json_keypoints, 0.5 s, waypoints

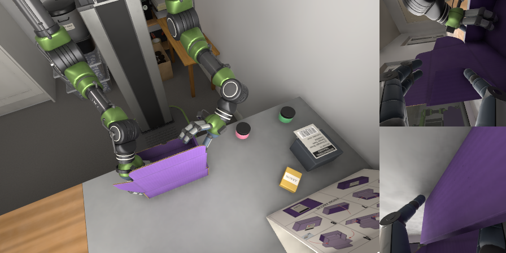R 539 -112 22, 32 25 -91, -53 85 5, 68, tips 0 -43 145, 12 43 146, -12 42 146. L 551 66 190, 31 -95 -4, 19 10 -98, 81, tips 0 51 145, 12 -47 147, -12 -47 147. Base. Camera 847 -5 753, -54 15 -83, 38 92 -8
{"right": {"points": [500.4, -142.1, 131.7, 562.3, -149.0, 20.1, 515.6, -74.2, 24.5], "thumb": [0.0, -43.2, 145.2], "index": [11.5, 42.7, 146.5], "middle": [-11.5, 41.6, 146.4]}, "left": {"points": [514.0, 180.0, 194.3, 561.2, 71.2, 140.7, 541.7, 61.0, 239.2], "thumb": [0.0, 50.9, 145.0], "index": [11.5, -47.3, 146.8], "middle": [-11.5, -47.1, 146.8]}, "base": [0.0, 0.0, 0.000]}

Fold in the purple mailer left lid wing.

{"right": {"points": [498.3, -139.1, 136.0, 564.9, -154.4, 25.1, 511.9, -68.2, 27.6], "thumb": [0.0, -48.2, 145.2], "index": [11.5, 51.6, 147.5], "middle": [-11.5, 47.6, 146.4]}, "left": {"points": [483.5, 238.0, 217.6, 516.8, 137.8, 146.6, 507.3, 113.4, 226.6], "thumb": [0.0, 39.0, 145.2], "index": [11.5, -42.3, 146.8], "middle": [-11.5, -42.1, 146.8]}, "base": [0.2, 0.8, 0.000]}
